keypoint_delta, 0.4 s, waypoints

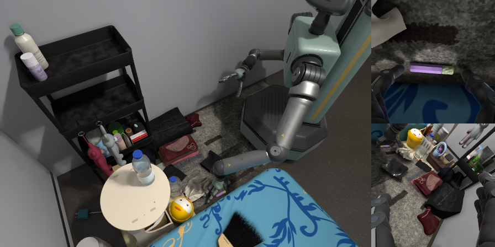R 265 984 1030, -60 34 -72, -71 -63 30, 126, tips 0 -75 145, 23 74 147, 0 74 147, -23 74 147. L 188 1324 477, 10 97 -22, 89 1 46, 87, tips 0 53 145, 23 -102 129, 0 -51 147, -23 -103 129. Camera 1352, -2 80 61, 100 2 0

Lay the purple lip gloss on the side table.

R500500500 L500503500494500496505499502t500494500i500500500m500503500r500500500
